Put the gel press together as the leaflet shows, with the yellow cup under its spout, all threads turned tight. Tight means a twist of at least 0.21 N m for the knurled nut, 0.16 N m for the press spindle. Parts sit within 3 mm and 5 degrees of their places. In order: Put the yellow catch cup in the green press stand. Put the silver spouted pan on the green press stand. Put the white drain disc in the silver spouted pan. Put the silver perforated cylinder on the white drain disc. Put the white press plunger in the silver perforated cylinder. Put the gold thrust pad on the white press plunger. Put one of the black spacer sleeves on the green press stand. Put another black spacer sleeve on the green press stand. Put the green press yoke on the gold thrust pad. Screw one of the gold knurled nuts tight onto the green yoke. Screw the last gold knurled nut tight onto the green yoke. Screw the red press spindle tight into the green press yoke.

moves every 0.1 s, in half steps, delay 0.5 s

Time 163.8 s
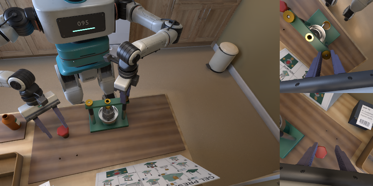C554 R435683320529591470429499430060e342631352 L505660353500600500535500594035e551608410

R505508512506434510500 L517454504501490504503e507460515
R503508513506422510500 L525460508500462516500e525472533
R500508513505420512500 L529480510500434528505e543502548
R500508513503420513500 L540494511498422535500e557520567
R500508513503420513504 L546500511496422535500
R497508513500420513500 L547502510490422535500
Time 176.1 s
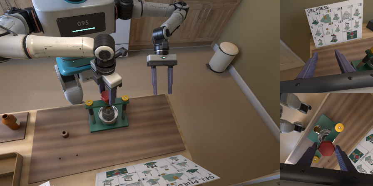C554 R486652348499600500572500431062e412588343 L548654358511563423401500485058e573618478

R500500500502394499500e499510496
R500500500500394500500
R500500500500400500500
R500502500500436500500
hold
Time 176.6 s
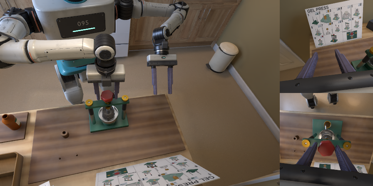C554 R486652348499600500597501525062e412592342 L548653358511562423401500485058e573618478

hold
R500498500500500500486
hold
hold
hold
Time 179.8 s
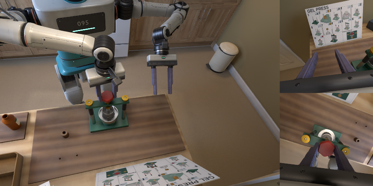C554 R486653348500600501405500470052e412577349 L548654358511562423401500485058e573618478

R500500500500600503510
R500500500500562503500
R500500500498522501500
R500500500
R500500500500492500500
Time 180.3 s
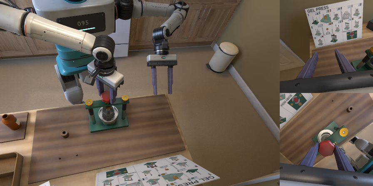C554 R486653348500600500424500565052e413570354 L548654358511562423401500485058e573618478

R500500500500454500500
R500500500500414500500
R500500500501396502500
R500500500501394502500
R502500499502394499500
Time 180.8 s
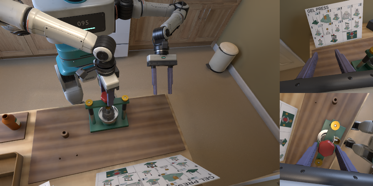C554 R486653348499600500453500588062e414567357 L548653358511562423401500485058e573618478

R500500500502392499500
R500500500501392502500e498520486
R500500500500392500500
R500500500500392500500
R500500500501394502500
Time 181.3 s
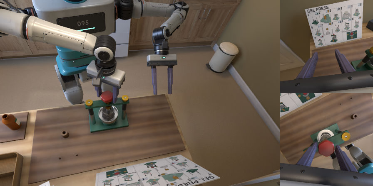C554 R486653348499600500403499525062e413572352 L548653358511562423401500485058e573618478

R500500500503394500500
R500502500502392499500
R500502500500392500500e498518491
R500500500500394500500
R501500502501394502500
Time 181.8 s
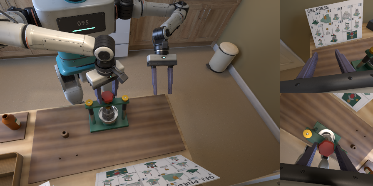C554 R486653348499600500428499431062e412579348 L548653358511562423401500485058e573617478

R499500498501392502500
R500500500503392500500
R500500500502392499500e498512494
R500500500500392500500
R500500500500394500500
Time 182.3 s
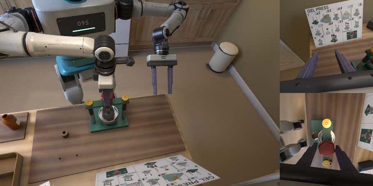C554 R486653348499600500520500402062e412585344 L548654358511562423401500485058e573618478

R500500500501394502500
R500500500501392502500
R500500500500392500500
R500502500500392500500
R500500500501392502500e502508499
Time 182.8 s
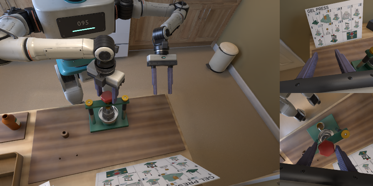C554 R486653348499600500594501465062e412589342 L548653358511562423401500485058e573618478

R500500500501400502500
R500500500500438500500
R500500500500478500500
hold
R500500500500500500486
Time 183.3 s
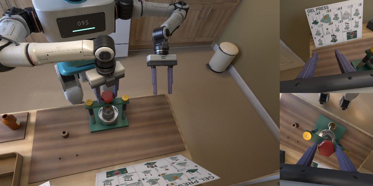C554 R486654348499600500579501561062e412595341 L548653358511562423401500485058e573618478

hold
hold
hold
hold
hold
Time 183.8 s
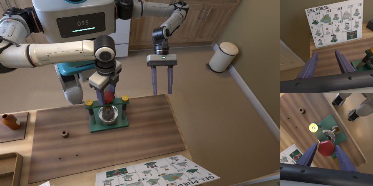C554 R486653348499600500551501586062e413596341 L548653358511562423401500485058e573618478

R500500500500546500496
R500500500500590500500
R500502500500606500500
R500502500500608500500
R500502500497608500500e497480505
R500502500497608500500
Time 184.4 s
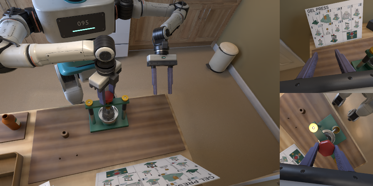C554 R486653348499600500554501584052e413596341 L548653358511562423401500485058e573618478

R500502500498608501500
R500500500500608500500
R500500500500606500500
R500500500498608501500e499478508
R500502500497608500500
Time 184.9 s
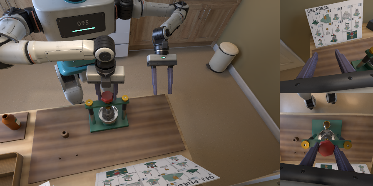C554 R486654348499600500600501500052e412592342 L548653358511562423401500485058e573618478

R500502500497608500500
R500500500497608500500
R500500500497606500500
R500500500497606500500e500474513
R500500500497608500500
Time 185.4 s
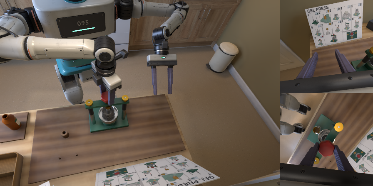C554 R486654348499600500544501410052e412587343 L548653358511562423401500485058e573617478

R500502500498608501500
R498502501498608501500
R498502501497608503500
R498502501497608503500e507472520
R498500501498606501500
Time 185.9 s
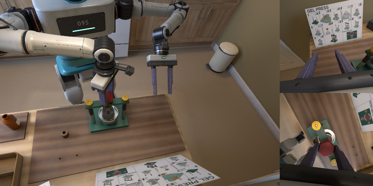C554 R486654348500600501457500410052e411583345 L548654358511563423401500485058e573617478

R498500501498606501500
R498500501498608501500
R498500501498608501500
R500500500498608501500e512472527
R500500500500600500510
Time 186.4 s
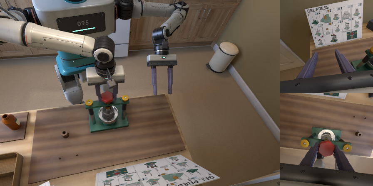C554 R486654348500600500401500489052e412577349 L548654358511563423401500485058e573618478

R500500500500562500500
R500500500498522501500
hold
R500500500500500500500
hold
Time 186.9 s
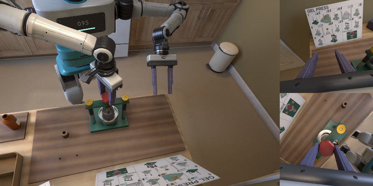C554 R486655348500600500444500583052e414569356 L548653358511562423401500485058e573618478

R500500500500492500500
R500500500501454502500
R500500500501414502500
R499500498502396499500
R498500501502394499500
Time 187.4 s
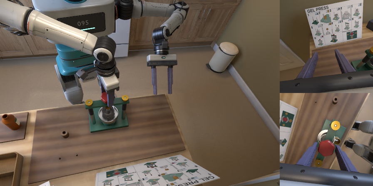C554 R486655348499600500453500588062e414568356 L548653358511562423401500485058e573618478

R500500500500394500500
R500500500500392500500
R500500500500392500500e498520486
R500500500501392502500
R500500500501394502500
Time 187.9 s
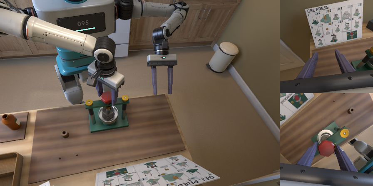C554 R486655348499600500410499543062e413572353 L548654358511562423401500485058e573618478

R502502499502394499500
R500502500502392499500
R498500501500392500500e498516491
R501500502500392500500
R500500500501392502500
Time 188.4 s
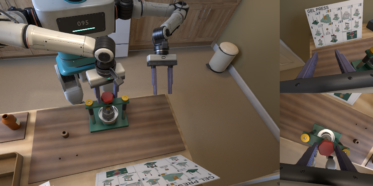C554 R486655348499600500415499447062e412579348 L548653358511562423401500485058e573618478

R500500500501394502500
R500500500503394500500
R500500500502392499500
R500500500500392500500e500514494
R500500500500392500500
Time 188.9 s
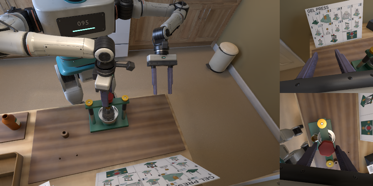C554 R486655348499600500501500400062e411584345 L548653358511562423401500485058e573618478

R500500500501394502500 L500500500
R500500500501394502500
R500500500501392502500
R500500500500392500500e500510497
R500500500502392499500
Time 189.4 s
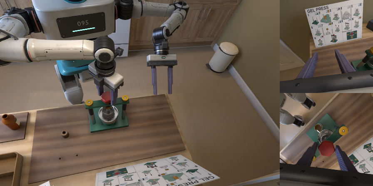C554 R486655348499600500585500447062e412590342 L548653358511562423401500485058e573618478

R500500500501392502500
R500500500501400502500
R501500502500438500500
R500502500500478500500
hold
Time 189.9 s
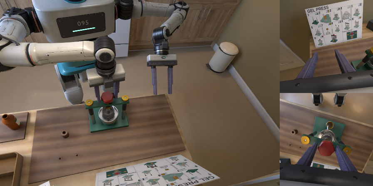C554 R486655348499600500590501544062e412594341 L548653358511563423401500485058e573618477

R500500500500500500486
hold
hold
hold
hold
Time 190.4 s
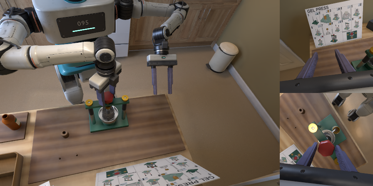C554 R486655348499600500551501586062e413597340 L548653358511562423401500485058e573618477

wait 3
R500500500500546500500
R500500500499590498500e497484503
R500500500499606498500
R500500500500608500500
R500500500500608500500
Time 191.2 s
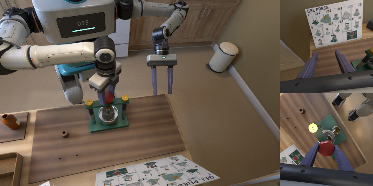C554 R486655348499600500551501586052e413597340 L548653358511562423401500485058e573618477

R500500500498608501500
R500500500498608501500e498480507
R500500500497608500500
R500500500498606501500
R500500500498606501500
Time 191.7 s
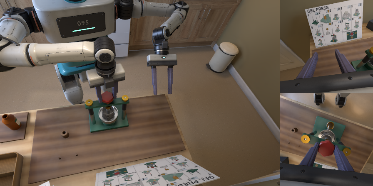C554 R486655348499600500598501520052e412594341 L548653358511562423401500485058e573617477

R500500500497608500500
R500500500497608500500e498476510
R498500501497608500500
R498500501497608500500
R498500501497606500500
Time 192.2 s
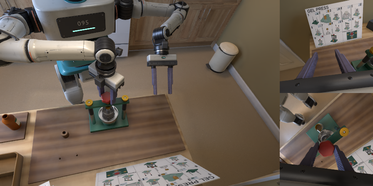C554 R486655348499600500576501435052e412590342 L548653358511563423401500485058e573618477

R498500501497606500500
R498500501498608501500e502474514
R498500501498608501500
R498500501498606501500
R498500501498606501500
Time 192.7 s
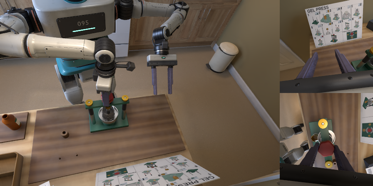C554 R486655348499600501485500401052e412585344 L548654358511563423401500485058e573618477

R498500501498608501500
R498500501498608501500
R498500501500608503500e511470522
R498500501500608503500
R498500501498606501500
